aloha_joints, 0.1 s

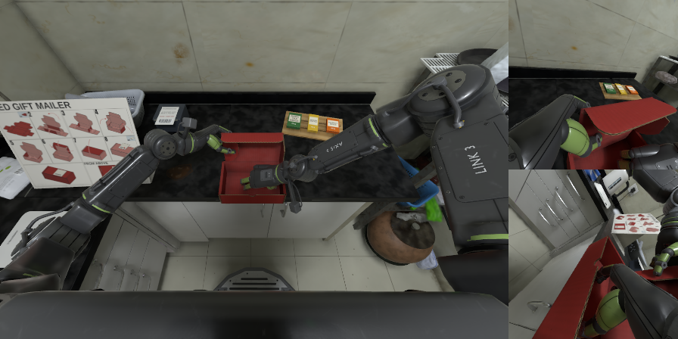R joints 96 18 -143 101 -22 -11 90, 438 -19 810, 33 3 -94, 0 100 3, 89, tips 15 -6 124, 24 99 125, 6 98 125, -10 40 66, -21 39 59. L joints 32 39 -40 101 64 -44 46, 515 71 935, -7 -76 -64, -100 9 0, 15, tips 15 -32 123, 23 -62 124, 6 -61 124, -10 -43 57, -22 -42 51. Torso joints 454. Base. Head 0 55. Camera 91 0 1413, 57 0 -82, 0 -100 0
[0.565, 0.675, -0.701, 1.763, 1.123, -0.763, 0.810, 0.15, 0.015, -0.032, 0.123, 0.023, -0.062, 0.124, 0.006, -0.061, 0.124, -0.010, -0.043, 0.057, -0.022, -0.042, 0.051, 1.668, 0.313, -2.502, 1.759, -0.386, -0.196, 1.568, 0.93, 0.015, -0.006, 0.124, 0.024, 0.099, 0.125, 0.006, 0.098, 0.125, -0.010, 0.040, 0.066, -0.021, 0.039, 0.059, 0.454, 0.000, 0.000, 0.000, 0.002, 0.960]

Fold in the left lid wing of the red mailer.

[0.570, 0.671, -0.702, 1.756, 1.125, -0.764, 0.807, 0.00, 0.015, -0.036, 0.122, 0.023, -0.060, 0.124, 0.006, -0.061, 0.123, -0.011, -0.043, 0.056, -0.022, -0.042, 0.051, 1.628, 0.316, -2.493, 1.729, -0.404, -0.188, 1.561, 0.78, 0.020, 0.005, 0.126, 0.026, 0.097, 0.126, 0.006, 0.099, 0.125, -0.010, 0.040, 0.066, -0.021, 0.039, 0.059, 0.454, 0.000, 0.000, 0.000, 0.003, 0.960]
